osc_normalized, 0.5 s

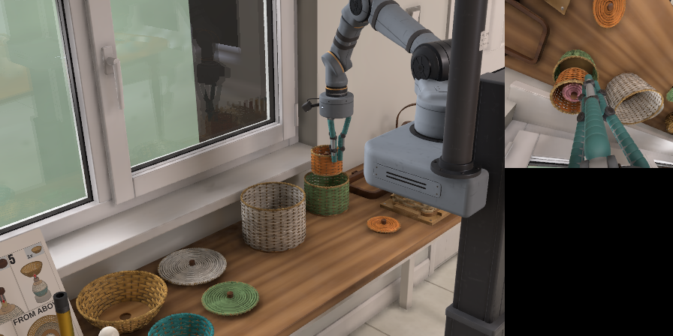R 557 -237 190, -1 1 -100, -97 26 2, 8. Base. Camera -596 1161 929, 68 -62 -39, -69 -73 -4

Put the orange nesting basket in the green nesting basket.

[0.008, -0.009, -0.059, -0.004, 0.005, -0.016, 1.00, 0.000, 0.000, 0.000]
